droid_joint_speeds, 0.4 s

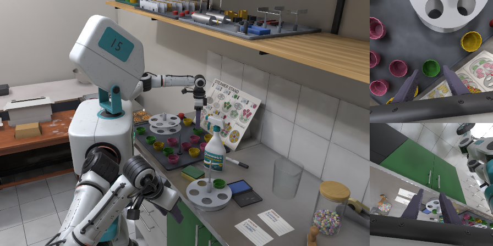R joints 134 114 -88 131 120 -105 -17, 263 -369 212, 34 37 -86, -73 68 0, 44. L joints 105 66 -107 69 97 -89 -8, 490 524 69, -1 0 -100, 17 99 0, 65. Torso joints 385. Base. Camera 197 -1117 878, 12 89 -43, 99 -12 2

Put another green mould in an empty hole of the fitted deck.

[0.00, 0.00, 0.00, 0.00, 0.00, 0.00, 0.00, 0.66, -0.14, 0.02, -0.01, 0.06, -0.03, 0.16, 0.03, 0.64, 0.000, 0.000, 0.000, 0.000]
